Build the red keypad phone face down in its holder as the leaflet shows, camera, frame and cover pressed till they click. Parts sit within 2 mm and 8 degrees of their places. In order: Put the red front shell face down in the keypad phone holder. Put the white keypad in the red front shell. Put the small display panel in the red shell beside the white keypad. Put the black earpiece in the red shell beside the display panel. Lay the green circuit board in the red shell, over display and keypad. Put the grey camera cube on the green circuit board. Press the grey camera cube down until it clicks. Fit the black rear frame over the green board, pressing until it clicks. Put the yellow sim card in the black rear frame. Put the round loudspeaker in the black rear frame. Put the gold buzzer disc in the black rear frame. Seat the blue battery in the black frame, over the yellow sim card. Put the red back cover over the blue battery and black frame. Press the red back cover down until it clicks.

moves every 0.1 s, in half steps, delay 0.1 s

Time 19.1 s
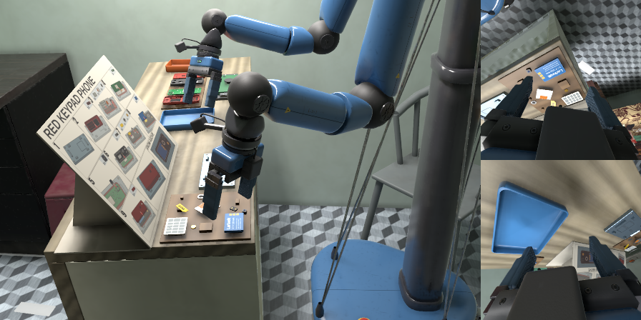C531 R459635550474586456568485429094e552603586 L484636429476597502439487422094e559607470

hold
R496494514504494504500
R490488534510486512500
R483482562518472522500
R479480592526460532472
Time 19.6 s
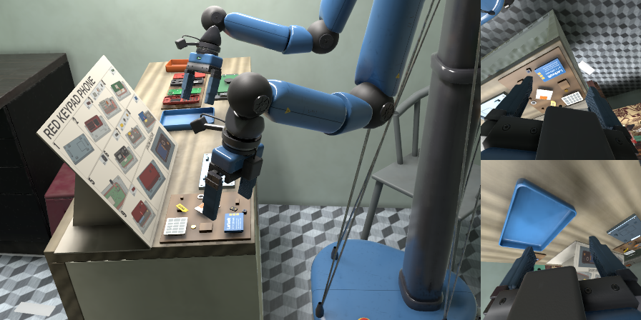C531 R458634555471587459574493434094e552603587 L484637429477597502439487422094e559607470

R479482612532452536500
R482484624538448536500
R488488628544446533500
R494490628546444531500
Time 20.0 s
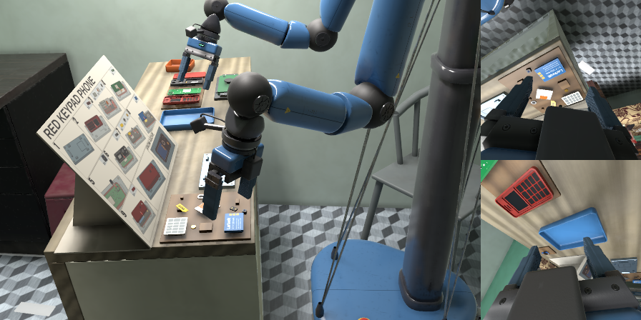C531 R453630580462587469590528468068e552603592 L484636429476597502439487422094e559607470

R502494628548444525500
R508498630550444521500
R516502630552442519500
R522504628554442515500
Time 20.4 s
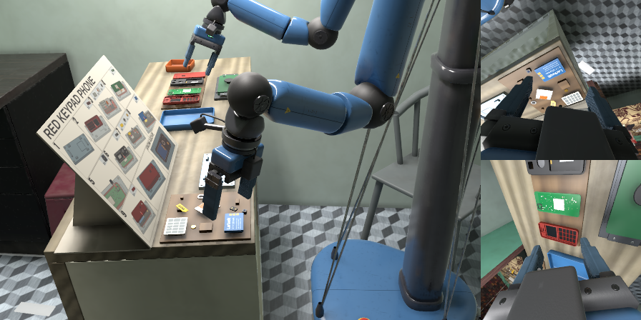C531 R454629605456588482587547514066e553603598 L484636429476597502439487422094e559607470

R528506626556444511500
R534510624556444507500
R540514618554446501500
R543516607550450497500
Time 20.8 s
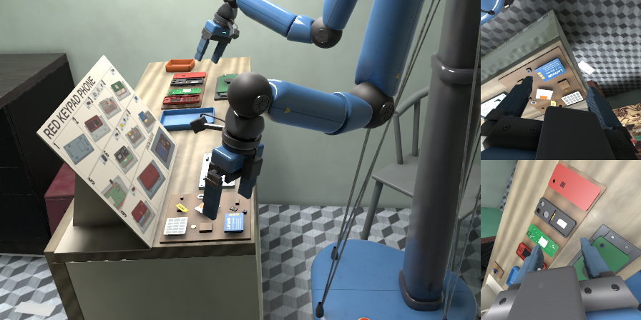C531 R461631636452588500562534571066e557604603 L484636429476597502439487422094e559607470

R541516591544456495500
R537516574536464494500
R529516556528472494500
R520514538520480496500
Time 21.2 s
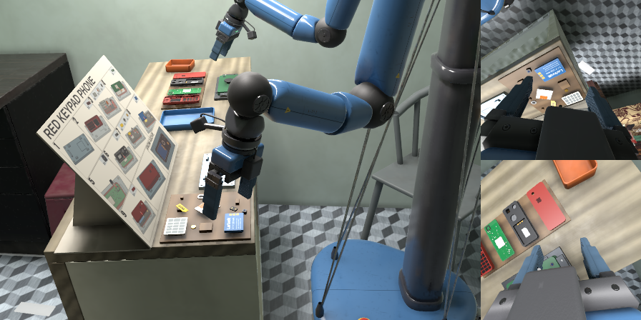C531 R468634654453588511539510592066e561605606 L484636429476597502439487422094e559607470

R512508522512490498500
R506504508
R502500502
R500500500500500500500
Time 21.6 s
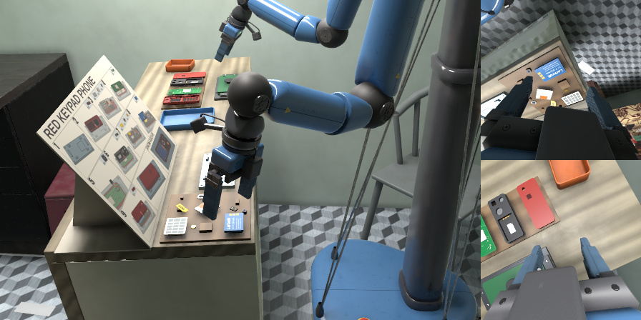C531 R472636659454587515530500595066e562605607 L484636429476597502439487422094e559607470

R500498500
B501503505
B502509519
L500500498 B503518538
B504525552
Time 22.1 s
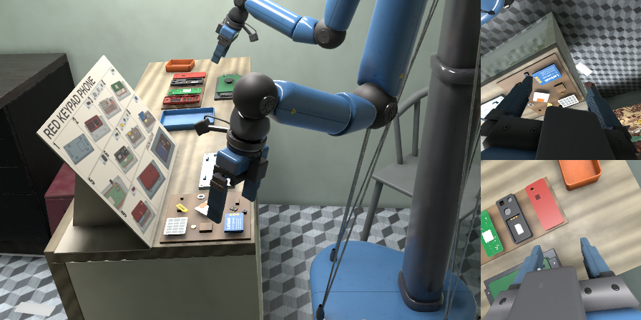C531 R466637653453587512526501596066e560605604 L488636423476597501442486420094e560607468

B505530560
B506530561
B505527556
B504521544
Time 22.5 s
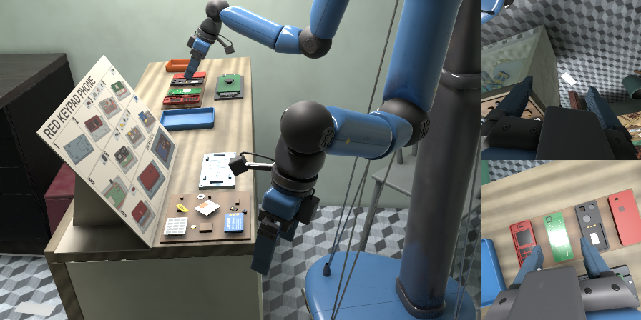C531 R444636612452587505509500600066e546605584 L506637390477597498457487411094e570607450

B502513528
hold
hold
hold
